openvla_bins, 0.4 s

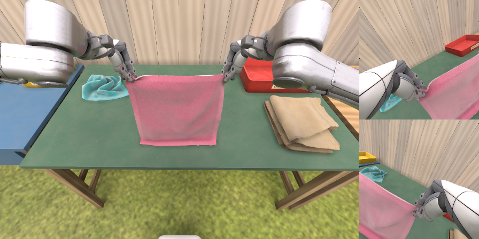R 145 -136 526, -26 58 78, -9 -81 57, 0, tips 17 42 135, 26 53 135, 6 54 136, -11 52 132. L -154 -137 526, 26 58 77, -11 81 -57, 0, tips 17 -41 135, 25 -54 136, 9 -55 137, -11 -51 132. Base. Head 0 49. Camera 634, 0 -66 -76

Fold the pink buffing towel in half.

128 123 166 121 129 127 0 128 128 128 128 128 128 128 128 128 128 128 128 128 123 166 121 128 128 0 128 128 128 128 128 128 128 128 128 128 128 128 128 128 128 128 128
